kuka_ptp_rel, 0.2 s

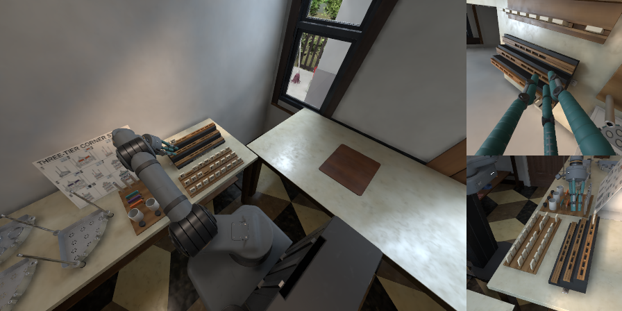R joints -49 45 67 52 -63 73 -52, 702 -20 141, 14 -59 -80, -79 41 -44, 26. Torso joints 778. Base. Camera -2 118 828, 49 -42 -76, -65 -76 0

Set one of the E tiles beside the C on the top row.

PTP_REL {A1 -4.77, A2 3.71, A3 -0.80, A4 6.18, A5 -0.17, A6 -0.68, A7 2.54}
